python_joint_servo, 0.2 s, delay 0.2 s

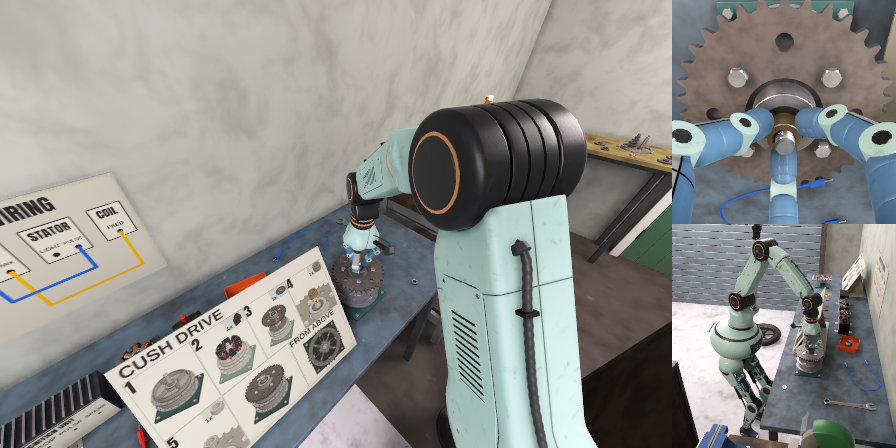R joints 14 19 103 2 50 -91, 455 -114 996, 1 0 -100, 24 97 0, 17, tips 0 -16 146, 14 9 146, -15 8 146. Torso joints 273. Base. Camera 49 171 1534, 69 -36 -63, -46 -89 0
arm.servo_j([0.243, 0.325, 1.793, 0.042, 0.879, -1.591])
arm.gripper.move(0.017)
arm.move_thumb(0.000, -0.016, 0.146)
arm.move_index(0.014, 0.009, 0.146)
arm.move_middle(-0.015, 0.008, 0.146)
torso.move(0.273)
base.move(0.000, 0.000, 0.000)

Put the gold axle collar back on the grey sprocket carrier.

arm.gripper.move(0.027)
arm.move_thumb(0.000, -0.022, 0.146)
arm.move_index(0.019, 0.011, 0.147)
arm.move_middle(-0.020, 0.011, 0.146)
